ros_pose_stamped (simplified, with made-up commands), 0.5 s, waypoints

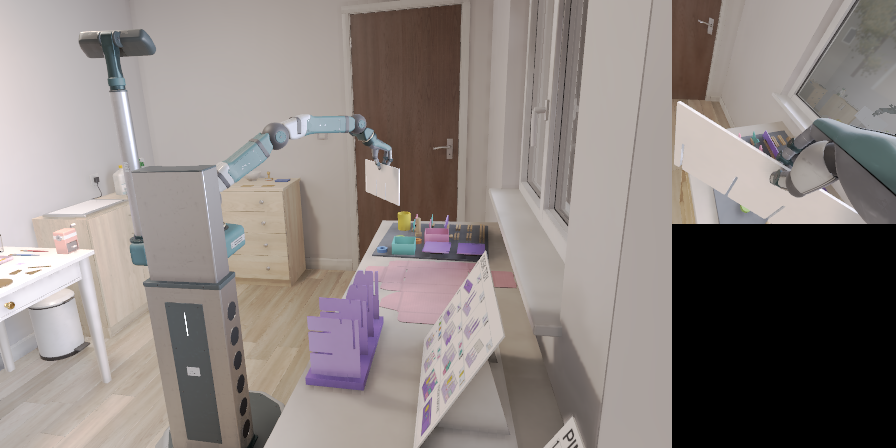R 619 -539 345, 21 5 -98, 50 -86 7, 0, tips 15 39 124, 22 52 125, 5 53 125. Base. Camera -1356 -798 669, 93 22 -28, 22 -97 -5
pose: {position: {x: 0.6191, y: -0.5387, z: 0.3449}, orientation: {x: 0.959, y: 0.262, z: 0.109, w: 0.005}}
gripper: {position: 0.0000}
thumb: {thumb_x: 0.0149, thumb_y: 0.0385, thumb_z: 0.1239}
index: {index_x: 0.0218, index_y: 0.0517, index_z: 0.1250}
middle: {middle_x: 0.0045, middle_y: 0.0530, middle_z: 0.1254}
base: {forward: 0.0000, left: 0.0000, turn_left: 0.000}

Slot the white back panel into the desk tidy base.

pose: {position: {x: 0.6189, y: -0.5395, z: 0.3441}, orientation: {x: 0.959, y: 0.262, z: 0.109, w: 0.004}}
thumb: {thumb_x: 0.0161, thumb_y: 0.0550, thumb_z: 0.1177}
index: {index_x: 0.0202, index_y: 0.0412, index_z: 0.1205}
middle: {middle_x: 0.0045, middle_y: 0.0479, middle_z: 0.1219}
base: {forward: -0.0216, left: 0.0000, turn_left: -0.002}
